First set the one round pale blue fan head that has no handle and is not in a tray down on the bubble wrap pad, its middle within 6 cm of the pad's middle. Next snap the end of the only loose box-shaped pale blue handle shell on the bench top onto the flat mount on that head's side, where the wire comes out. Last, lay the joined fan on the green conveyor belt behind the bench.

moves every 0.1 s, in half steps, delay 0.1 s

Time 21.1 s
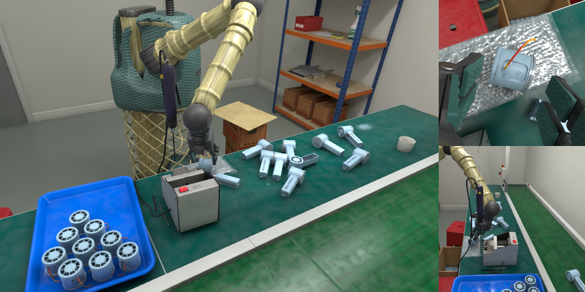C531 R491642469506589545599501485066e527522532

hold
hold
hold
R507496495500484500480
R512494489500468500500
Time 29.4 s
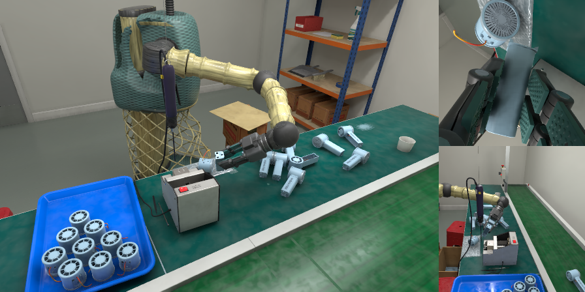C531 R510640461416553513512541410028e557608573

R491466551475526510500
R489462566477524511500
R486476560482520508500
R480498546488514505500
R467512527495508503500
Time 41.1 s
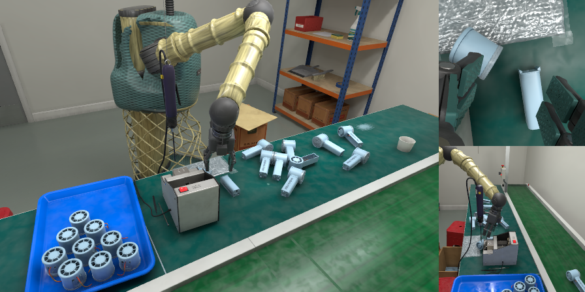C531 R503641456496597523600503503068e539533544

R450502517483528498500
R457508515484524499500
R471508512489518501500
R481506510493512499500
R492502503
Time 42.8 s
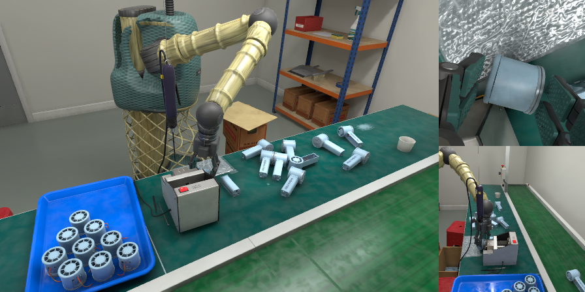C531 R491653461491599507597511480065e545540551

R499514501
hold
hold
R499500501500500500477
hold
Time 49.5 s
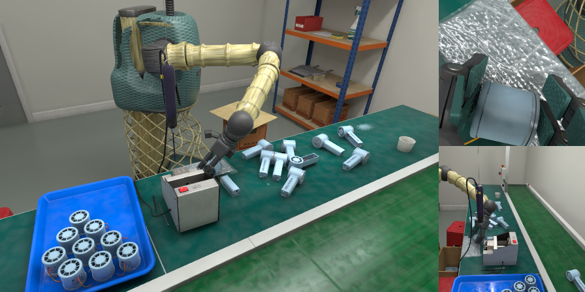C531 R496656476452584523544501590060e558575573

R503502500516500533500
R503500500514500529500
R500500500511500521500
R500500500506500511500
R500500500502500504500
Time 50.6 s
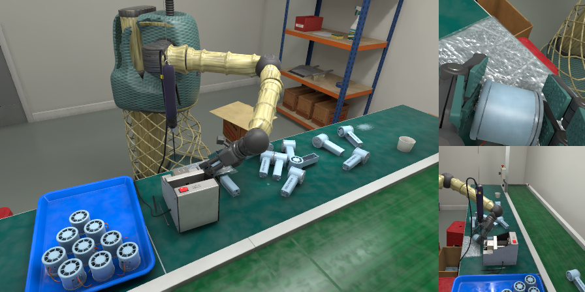C531 R497656475431564534544501590060e558589569

R521502489507500517500
R514500494506502511500
R510500495503502505500
hold
R500498500501500501500
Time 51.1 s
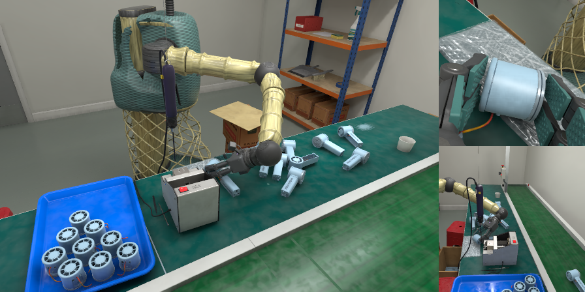C531 R503657473424552538545501589060e557596566

R499498501501500501482
R500500500500500500500
hold
hold
hold
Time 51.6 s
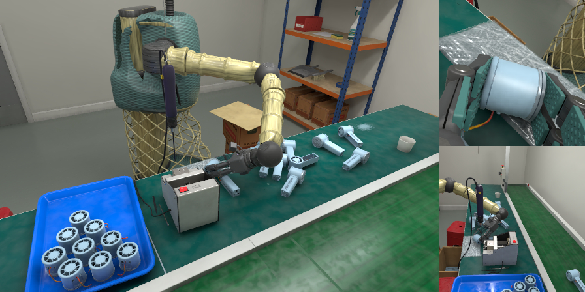C531 R503657472423552538545500589051e557596565

hold
R497484503495500493500
R495470503492500485500
R493472505489500477500
R493484505486500471500
R492494503483500468500
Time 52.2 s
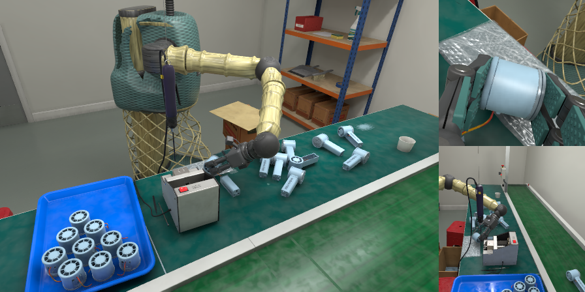C531 R502652473429561536545500589051e558589567

R490496502484500467500
R489496503484498467500e499450513
R492496503483498466500e498450514
R493496505481500467500
R490496505483500466500
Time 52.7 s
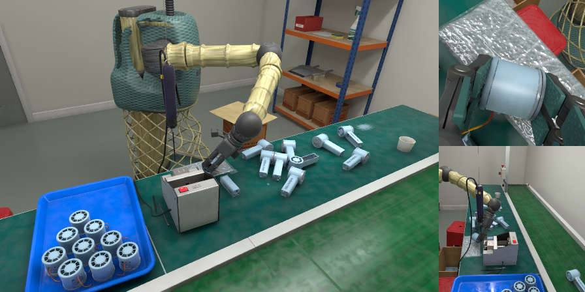C531 R499651474452584524545500590051e558574571

R489496503483500466500
R490496502483500466500
R492498503483500466500
R492498503483500466500e487446494
R490500505483500466500
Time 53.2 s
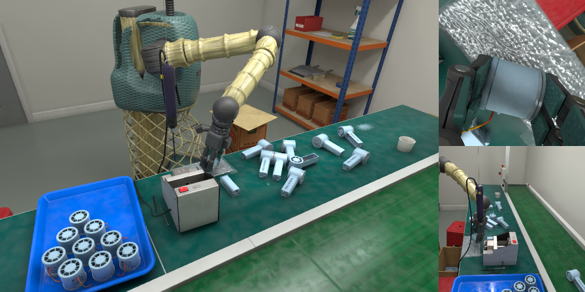C531 R497651474482598509545500590051e555558572

R490500505483500466500
R490500502484500467500
R489500503484500467500
R489500503483500466500e480462463
R490498505483500466500
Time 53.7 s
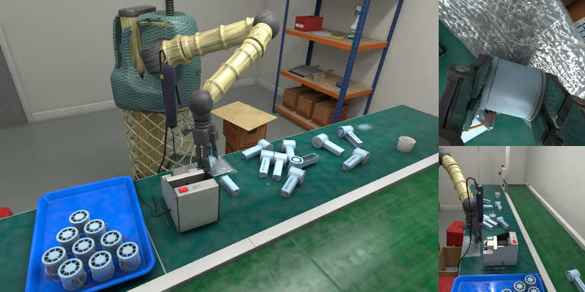C531 R494651475514599493545500590051e550543566

R492498503483500466500
R490500502483500466500
R490502502483500466500
R492504503483500466500
R492504503483500466500
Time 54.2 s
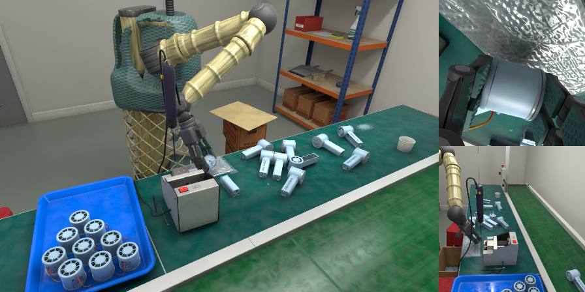C531 R492651476544587478545500589051e544537552

R490504502483500466500
R492506503484498467500
R493506502483498466500
R493504502484500464500
R492504503484500464500
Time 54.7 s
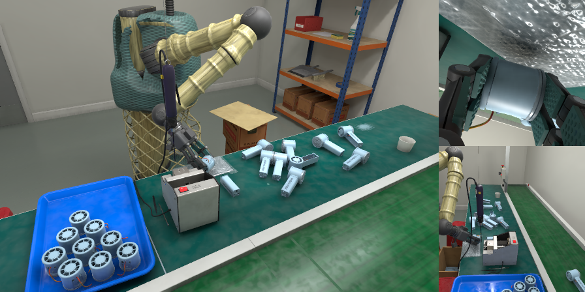C531 R490653476568564465544501590051e535538530

R492506503484498467500
R492510503486498471500
R493514502490500478500
R496516502494500486500
R499514501
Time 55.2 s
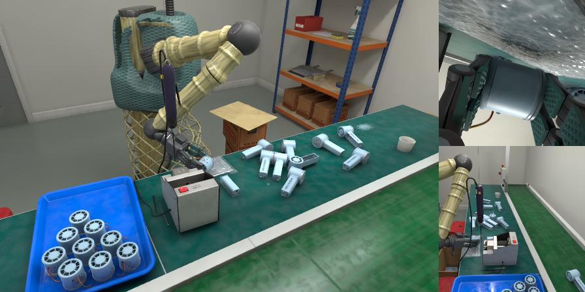C531 R488655477583538459545501590051e523547508

R500510503500498497500
hold
R499500501500500500500
R500500500
hold
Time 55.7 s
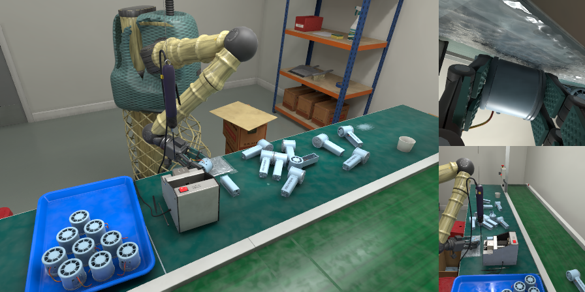C531 R487658477584535459544500590051e521551505

hold
hold
R500500500500500500539
hold
hold
hold
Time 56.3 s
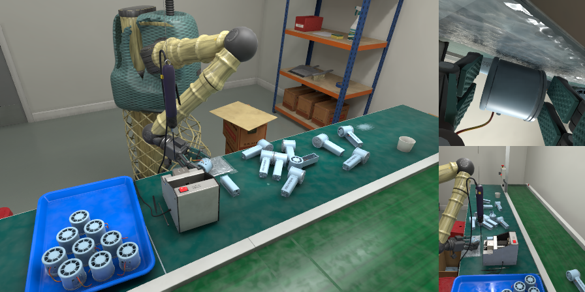C531 R488658476584535459544500590082e521551505

R500498503
hold
hold
hold
hold
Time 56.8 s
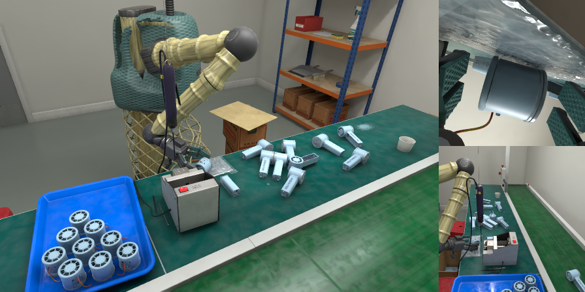C531 R488658477584535459544500590090e521551505

R500500500500500500460
R500500500500500500460
R500498500500500500460
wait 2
R500500503500500500460
R500500503500500500471e493498496
hold
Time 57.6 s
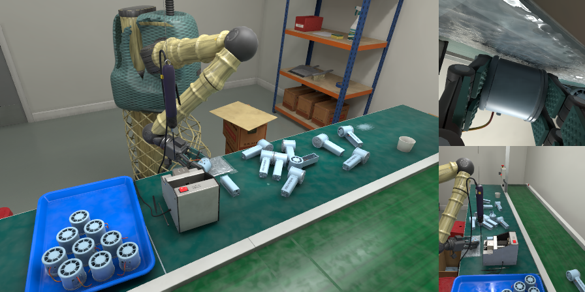C531 R488658477584535459544500590052e521551505

R500500500
hold
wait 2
R503498500506500514500
R503498500511500526500
R501498501513500530500
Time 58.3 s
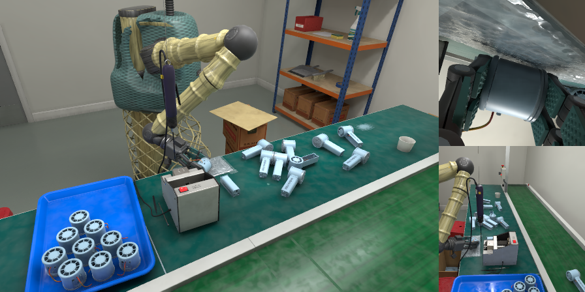C531 R488658477583539460544500590051e522549507

R500498500513502528500e539470567
R501498499513502522500
R500498500508502515500
R500498500503500508500
hold
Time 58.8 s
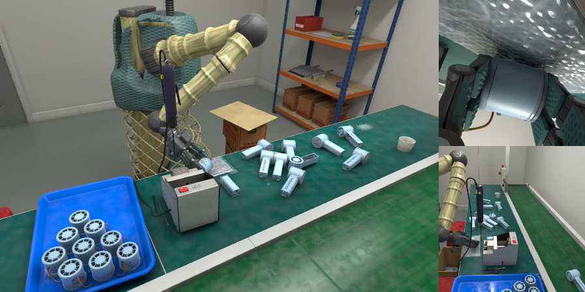C531 R488657477571561465544500590051e532542523

hold
hold
hold
R501500501500500500539
hold
hold
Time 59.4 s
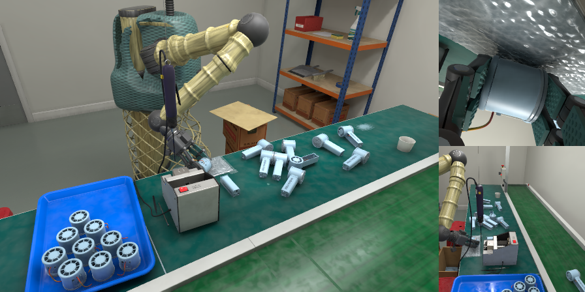C531 R488657476570562465544500590059e533542524

hold
hold
hold
R499498501500500503500
R500498500506500514500
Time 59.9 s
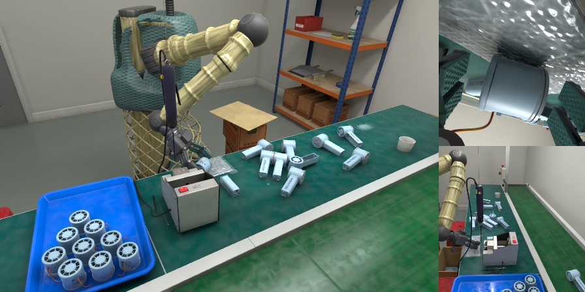C531 R488657476570562465544500590090e533542524

R501496501514500526500
R503496503516500533500
R501496501516500536500
R501496499516500536500
R501496499517502534500
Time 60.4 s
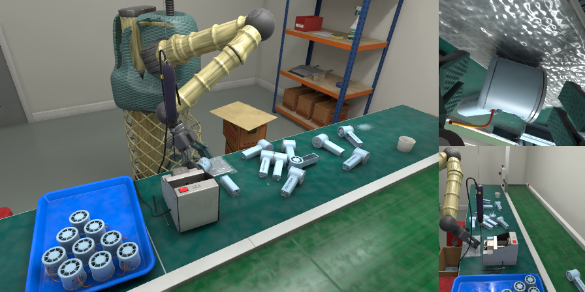C531 R488656476552582474544500590090e540540540

R503498500517502534500
R504500498517500534500
R504500498516500536500
R503500500516500536500
R503500500517500534500
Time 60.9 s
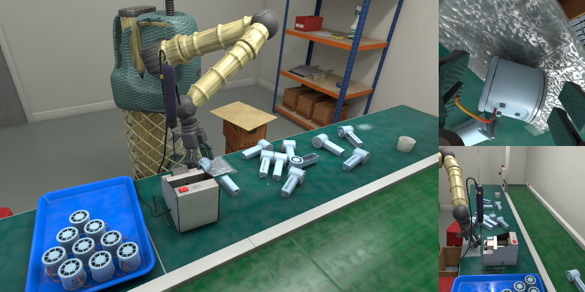C531 R489656476523597488545500590091e547542557

R504500498517500534500
R504502498517500534500
R504502498517500534500
R504502498517500534500
R505502497516500533500
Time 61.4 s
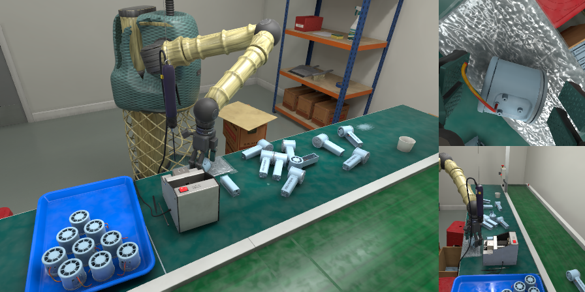C531 R490656476491599505545500590090e553552566

R505502497516500533500
R506502500516500533500
R503502500513500525500
R501502499508500518500
hold
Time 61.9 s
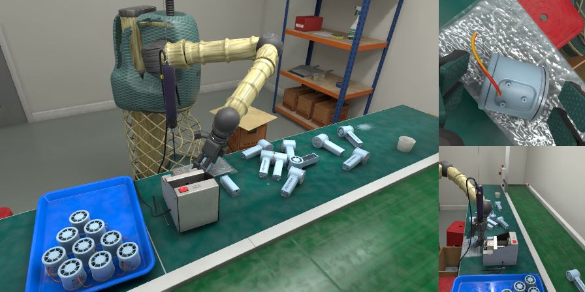C531 R491657475464592518545500589090e556566569

hold
hold
R500500500500500500460
R501500501500500500460
R500500503500500500460
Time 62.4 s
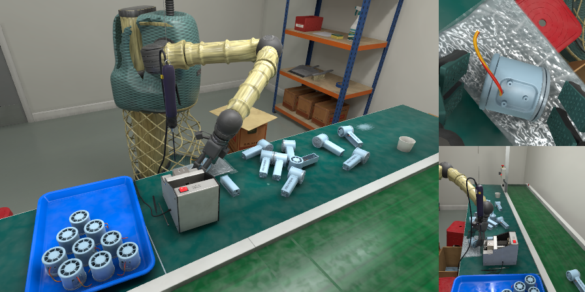C531 R491657475462591518545501590086e557568569

R499498501500500500464
hold
hold
hold
hold
R501490501499516499500e498500490
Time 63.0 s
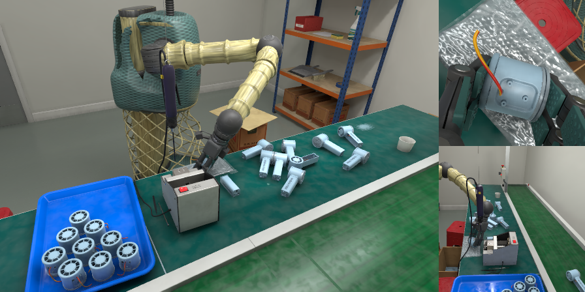C531 R491657475462591518545501590051e557568569

R501480501499530499500e496494483
R501484501499536499500e494492476
R501494501499536499500e494496473
R503498500499536499500
R503498500497536497500
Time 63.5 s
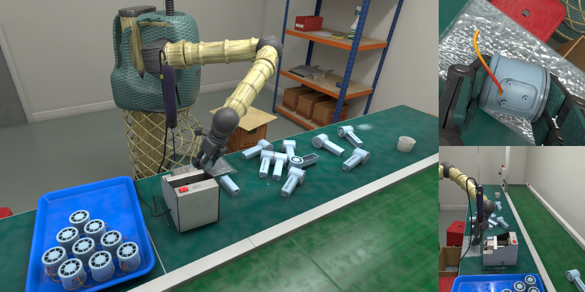C531 R491654475469591527568501574051e556567565

R501498501497536497500
R503498503499536499500e496502480
R504498501499536499500
R501500501497536500500
R501500501497536497500
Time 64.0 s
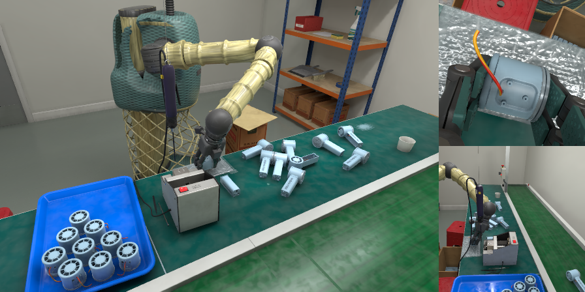C531 R492654475481592533588502547051e555567559

R501498501497536497500
R501498501499536499500
R501498501499534499500
R504498501499534499500e497500489
R504500501497534500500
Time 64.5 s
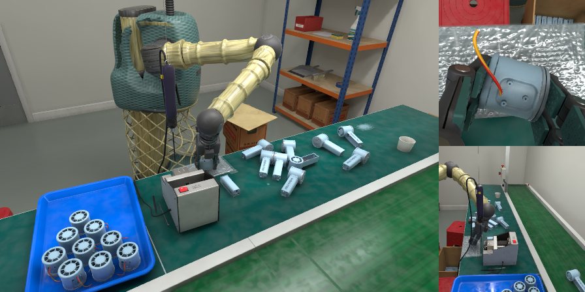C531 R493654475494593535599501515051e553565554

R501506501497530500500
R501510501499524499500
R500510500499516499500
R500510500499508499500
hold
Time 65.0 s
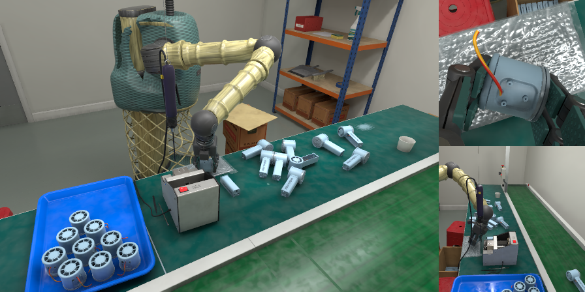C531 R493656475502594534600501492051e552566552

hold
hold
R499498501500502500514
hold
R500500500500500500500
hold
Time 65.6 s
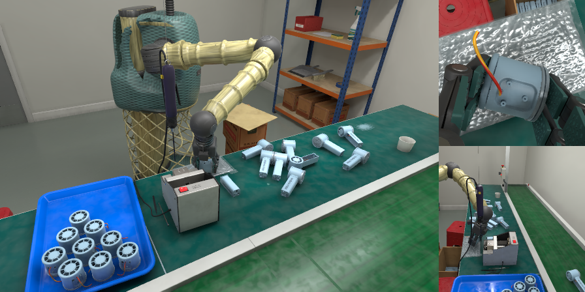C531 R493657475503594534600500491063e552566552

R500480494
R499444480
R505420470500496500481e490464491
R518420465503490500500
R536428460504482501500
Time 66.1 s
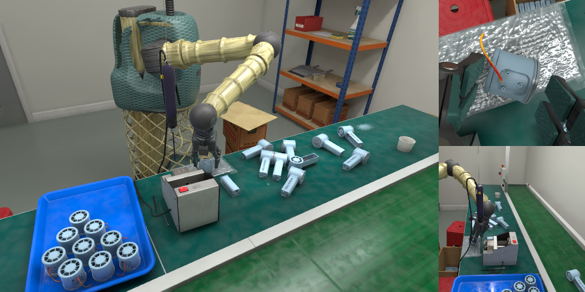C531 R494647472503594534600500492061e551561551

R550436456506474503500
R557452454507470501500
R557474452507466501500
R550506451509466502500
R544538448510466501500e495540463
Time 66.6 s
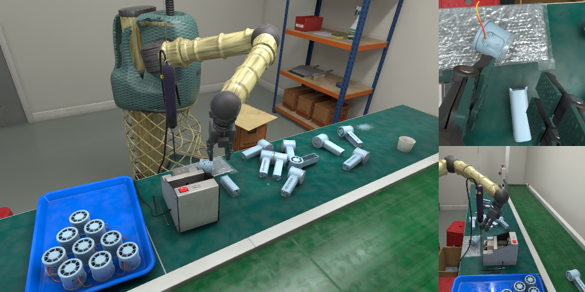C531 R506632459492592539599502517046e548555548

R541556451508468500500
R539560457506470500500
R534550468504476498500
R526536480503484500500
R516520491500490500500
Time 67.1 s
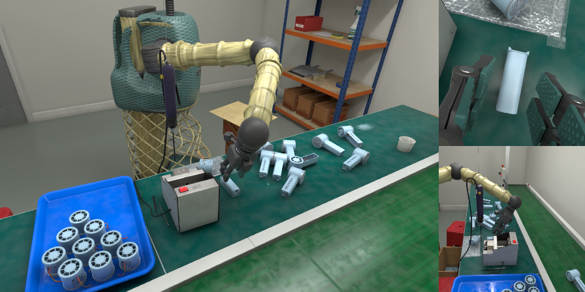C531 R517645447479589542590500544046e547566538

hold
hold
hold
hold
R493520510500500500496
